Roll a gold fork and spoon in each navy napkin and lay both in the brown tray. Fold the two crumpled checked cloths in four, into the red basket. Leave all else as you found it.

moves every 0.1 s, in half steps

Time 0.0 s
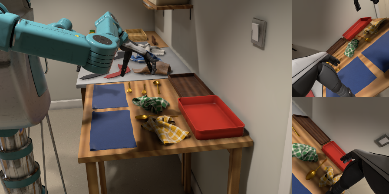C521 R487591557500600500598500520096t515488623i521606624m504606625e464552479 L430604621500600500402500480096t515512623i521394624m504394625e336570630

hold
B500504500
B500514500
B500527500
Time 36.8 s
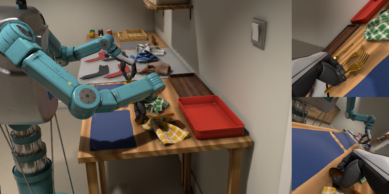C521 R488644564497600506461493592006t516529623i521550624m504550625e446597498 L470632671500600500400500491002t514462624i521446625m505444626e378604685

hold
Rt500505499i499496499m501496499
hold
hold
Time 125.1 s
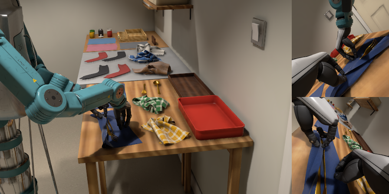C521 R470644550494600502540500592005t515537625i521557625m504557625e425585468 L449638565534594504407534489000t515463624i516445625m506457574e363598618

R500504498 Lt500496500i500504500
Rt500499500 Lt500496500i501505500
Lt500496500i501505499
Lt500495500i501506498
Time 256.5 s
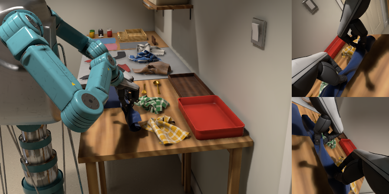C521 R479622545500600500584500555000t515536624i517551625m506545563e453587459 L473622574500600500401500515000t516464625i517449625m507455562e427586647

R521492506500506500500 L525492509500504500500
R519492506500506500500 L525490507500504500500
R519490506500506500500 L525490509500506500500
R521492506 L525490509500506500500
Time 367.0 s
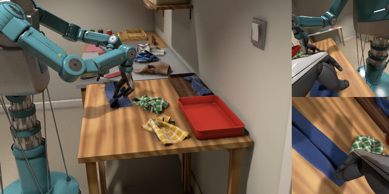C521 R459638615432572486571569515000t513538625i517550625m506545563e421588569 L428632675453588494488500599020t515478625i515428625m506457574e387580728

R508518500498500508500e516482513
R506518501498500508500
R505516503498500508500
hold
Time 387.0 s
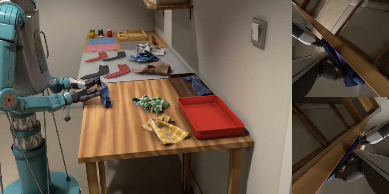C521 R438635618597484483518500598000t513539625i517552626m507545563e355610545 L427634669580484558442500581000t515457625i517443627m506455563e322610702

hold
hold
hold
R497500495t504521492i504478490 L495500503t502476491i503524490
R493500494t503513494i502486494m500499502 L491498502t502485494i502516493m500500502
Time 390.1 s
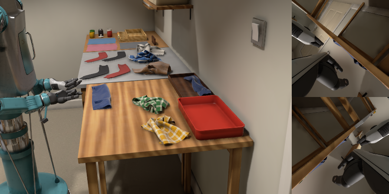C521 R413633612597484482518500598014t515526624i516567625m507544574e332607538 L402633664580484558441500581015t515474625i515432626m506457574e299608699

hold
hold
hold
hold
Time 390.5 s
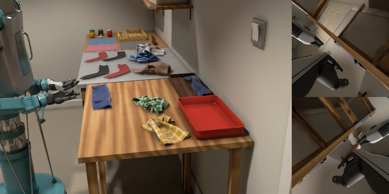C521 R410634612597485482518500598014t515526624i516567625m507544574e331608538 L399633664580485558441500581015t515474625i515432626m506457574e297608699

hold
hold
hold
R502498500513500507500t500495500i499505500 L502498500485500501500t500504500i500496500
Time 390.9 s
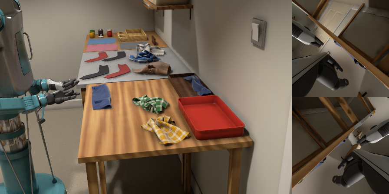C521 R410634612597484482518500598014t515526624i516567625m507544574e331607538 L399633664580484558441500581015t515474625i515432626m506457574e297608699

R502496500527502516500 L502496500469500502500
R504494501533502519500i500504500 L504496499463500502500
R504494499533502517500 L504496499463498502500
R504494499533500517500 L504494501463498502500
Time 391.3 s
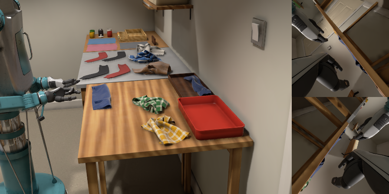C521 R411633612598501479521481596021t515522624i515571625m507544574e331607537 L400633664579501561440519578020t515478625i515428626m506457574e297608699

R504496499533500517500 L504496501463500502500
R504496499531502519500 L504496501463500502500
R504496499531502519500 L506496501463500502500
R504494499533502517500 L504494501463500502500
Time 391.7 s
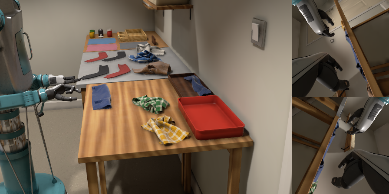C521 R412633612596519481525461589021t515522624i515571625m507544574e331607536 L401632664579519558440539570021t515478625i515428626m506457574e297607700

R504496499533502517500 L504494503463498502500
R506494499533500517500 L504496503465498503500
R505496497531500517500 L505496503465500503500
R505496497531502519500 L505496503463500502500
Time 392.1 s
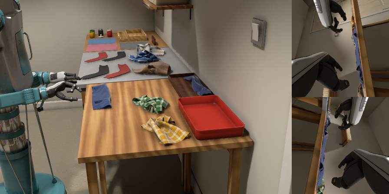C521 R413632611593535487532444577021t515522624i515571625m507544574e331607535 L401632664578536551438555556021t515478625i515428626m506457574e297607701

R505496497533502519500 L504496503463500502500
R507494497533502517500 L504496503463500502500
R507496497531502517500 L505496503465498503500
R507496497531500517500 L505496503465498503500
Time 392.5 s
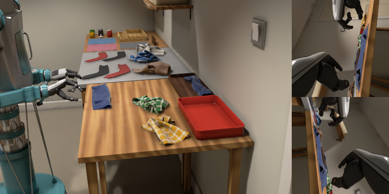C521 R414632611587548495540434563021t515522624i515571625m507544574e331606534 L402632664577549541437566541021t515478625i515428626m506457574e296606702

R505496497533500517500 L503498505463500502500
R505496497533502519500 L503498505463500502500
R507498497531502519500 L505498505463500502500
R507498497531502517500 L505496503463498502500
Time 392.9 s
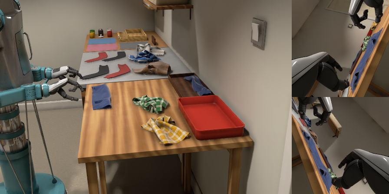C521 R415632611579561509552426543021t515522624i515571625m507544574e331605532 L403632664576561524435574519021t515478625i515428626m506457574e296606705

R507496495533502517500 L505496503465498503500
R505498495533500517500 L503498505465500503500
R505498497529500516500 L503500505465500501500
R502498498518502510500 L504500503477498501500
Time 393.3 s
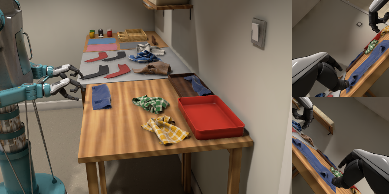C521 R416632611571566524562425525021t515522624i515571625m507544574e332604530 L404631665574566507434575498021t515478625i515428626m506457574e296605706

hold
R500500500 L500498500500500500500
hold
R502502500 L502502500
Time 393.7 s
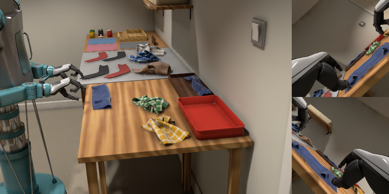C521 R416631611570567525563426523021t515522624i515571625m507544574e332604530 L404631665574567505433574495021t515478625i515428626m506457574e296605706

R509506508 L511506498500498498500
R515512515500504498500 L522510494501496496500
R519514518501506496500 L528512496501496496500
R519516518501504496500 L528514496501496496500
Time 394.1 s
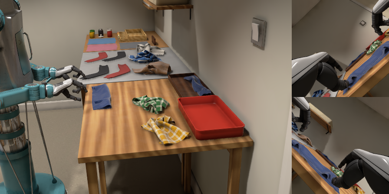C521 R419634613572566524562425521021t515522624i515571625m507544574e333607534 L408633664575565507435576494021t515478625i515428626m506457574e299607703

R519514516501504496500 L528514496503496496500
R519514516501504496500 L528514496501494496500
R519514518503504496500 L528512496501494496500
R519516518503504496500 L528512496501496496500
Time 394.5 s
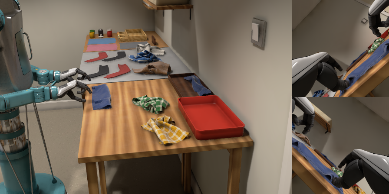C521 R423637617574563522561422518021t515522624i515571625m507544574e336609540 L414636663577563511438578492021t515478625i515428626m506457574e304610699

R519514516501504496500 L527512498501496496500
R522512513500504498500 L527512499
R525510509 L528510502
R525508505 L527508506
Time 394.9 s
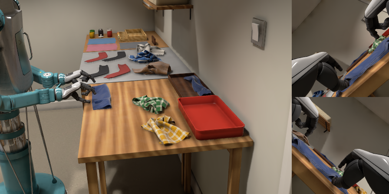C521 R428639620576562521560421516021t515522624i515571625m507544574e340611545 L420638663578561512439579491021t515478625i515428626m506457574e310611697

R518504504 L516506503
hold
hold
L500500500
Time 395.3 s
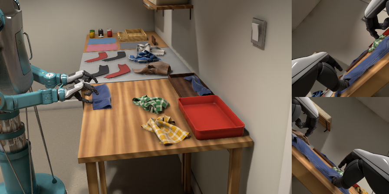C521 R430640620576562521560421516021t515522624i515571625m507544574e341611546 L422639663578561512439579491021t515478625i515428626m506457574e312612696

hold
R504500499 L504500501
R508500500 L508500502
R512500502 L512500502
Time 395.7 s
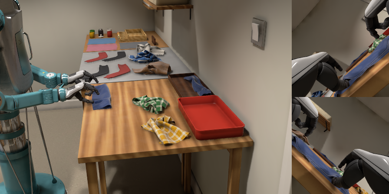C521 R431640620576562521560421516021t515522624i515571625m507544574e342612546 L424639664578562512439579491021t515478625i515428626m506457574e312612696

R512500502 L512500502500498500500
R510500502 L510500502
R510500502 L510498502
R510500502 L509500504
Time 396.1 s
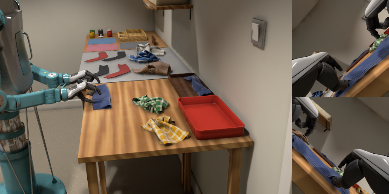C521 R433640621576562521560421516021t515522624i515571625m507544574e343612547 L426639664578561513439579491021t515478625i515428626m506457574e314612695

R510500502498500500500 L509500504
R510500502 L510500502
R512500502 L512500501498500500500
R512500502 L512500502
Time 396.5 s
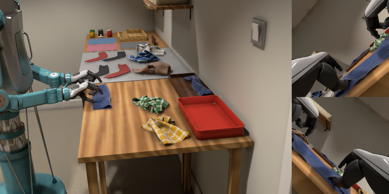C521 R436640621576562520560421517021t515522624i515571625m507544574e345612548 L428639665578561512439579490021t515478625i515428626m506457574e316612695

R510500502 L510500502
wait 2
L500500500
hold
Rt501503500i500498500 Lt500496500i500503500
Rt501505500i500496500 Lt500493500i500505500
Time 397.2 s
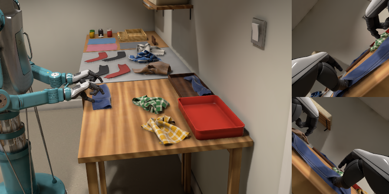C521 R437640622576562520560421517021t515522624i515571625m507544574e346612549 L429639665578561512439579490020t515478625i515429626m506457574e317612695

Ri500496500 Li500505500
Rt500505500i500496500 Lt500494500i500506500
Rt500504500i500495500 Lt500495500i500506500
Rt500504500 Lt500496500i500506500
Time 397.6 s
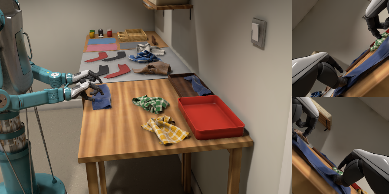C521 R436640622576562520560421517011t515528624i516565625m507544574e346612549 L429639665578561512439579490008t515469625i516436626m506457574e317612695

Rt500504500i500495500 Lt500495500i500506500
Rt500504500i500495500 Lt500495500i501506500
Rt499504500i500495500 Lt500495500i501506500
Rt499504500i500495500 Lt500495500i501506500
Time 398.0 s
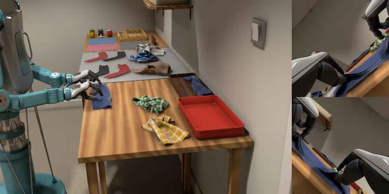C521 R436640622576562520560421517004t515533624i516560626m507544574e346612549 L429639665578561512439579490000t516464625i516443626m506457574e317612695

Rt500504500i501495500 Lt499495500i500506500
Rt500504500i501495500 Lt499495500i500506499
Rt500504500i500495500 Lt500494500i501507499
Rt500504500i500495500 Lt500493499i501507498
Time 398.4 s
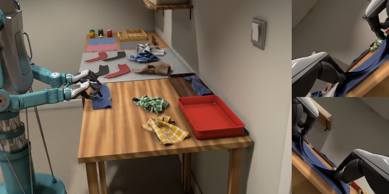C521 R436640622576562520560421517000t515537624i516555626m507544574e346612549 L429639665578561512439579490000t515461625i516446626m506457574e317612695

Rt500504500i501495499 Lt500492499
Rt500505500i501494499 Lt501493498
Rt500506500i501494498 Lt501487495i502512496m500500498
Rt500507499 Lt502481493i503518493m500500497
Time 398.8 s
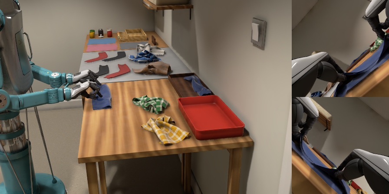C521 R436640622576562520560421517000t515539626i516553626m507544574e346612549 L429639665578561512439579490000t515461626i517448626m506456573e317612695

Ri501495498 Lt502479492i503519492m500500497
Rt501512495i502488496m500500498 Lm500500497
Rt502518493i503482493m500500497 Lt502478492i499518492m500500497
Rt502519493i503481493 Li499518492m500500497
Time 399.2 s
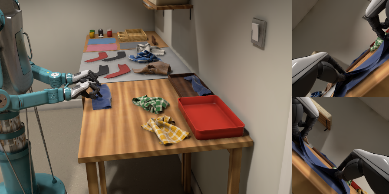C521 R436640622576562520560421517000t515539625i516553626m507544572e346612549 L429639665578561512439579490000t513460625i519449626m506456570e317612695

Rt502519493m500500497 Lt503479493m500500497
Rm500500497 L498502500m500500497
Rt501519493i501482493m500500497 Lm500500497
R498502498m500500497 Lm500500497
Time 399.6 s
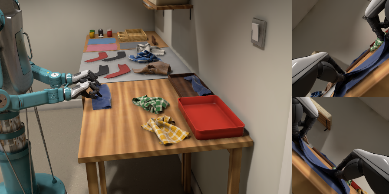C521 R436640622576562520560421517000t515540625i522551626m507544569e346612549 L429639665578561512439579490000t511460625i517448626m506456566e317612695

Rm500500497 L500502500m500500497
Rt504519494i497484493m500500497 L498502500m500499498
Rm500500497 Lm500499498
Rt507515495m500500497
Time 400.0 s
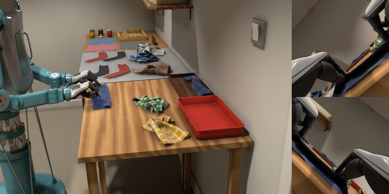C521 R436640621576562520560421517000t505546623i518546624m507544566e346612548 L429639665578561512439579490000t511460625i517448626m506455563e317612695

Ri501486493
Rm500501497
hold
Ri501489495
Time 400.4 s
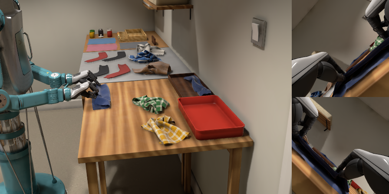C521 R436640621576562520560421517000t505547622i519542622m506546563e346612548 L429639665578561512439579490000t511460625i517448626m506455563e317612695

hold
Rt511514496
hold
R498500500
hold
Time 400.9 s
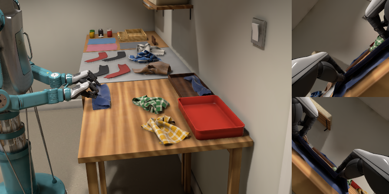C521 R436640621576562520560421517000t505547623i519543623m506546563e346612548 L429639665578561512439579490000t511460625i517448626m506455563e317612695

R500500500
hold
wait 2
R494502499 L494502499
R490504498 L490504498
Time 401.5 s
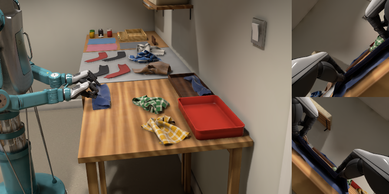C521 R436640621576562520560421517000t505547623i519543623m506546563e345612548 L428640665578561512439579490000t511460625i517448626m506455563e316612695

R486504497 L488506499
R486504497 L488506499
R488504498 L488504499
R488504498 L488504499
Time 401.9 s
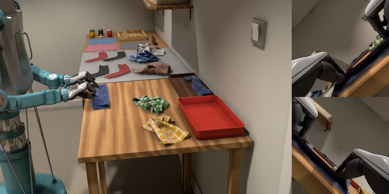C521 R433641621576562520560421517000t505547623i519543623m506546563e344612547 L426641664578561512439579490000t511460625i517448626m506455563e315612696

R486502497 L488502499
R486502497 L488502498
R488502498 L486500497
R489500496 L486500497
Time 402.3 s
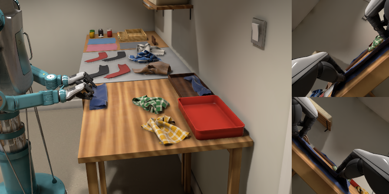C521 R430641620576562520559421517000t505547623i519543623m506546563e342612546 L423641664578562512439579490000t511460625i517448626m506455563e313612696

R487500495 L488500498
R486500497 L488500498
R488500498 L486500499
R488500498 L486502499
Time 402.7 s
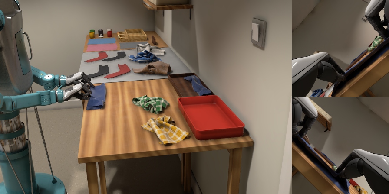C521 R428641620576562520560421517000t505547623i519543623m506546563e340611545 L420641663578562512439579490000t511460625i517448626m506455563e310611696

R486502497 L488502498
R486502497 L488500498
R488500498 L486500499
R488500498 L486500499
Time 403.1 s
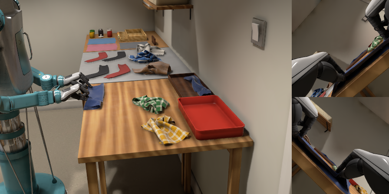C521 R425642619576562520560421517000t505547623i519543623m506546563e339611544 L417641663578561512439579490000t511460625i517448626m506455563e308611697

hold
hold
R500500498
hold
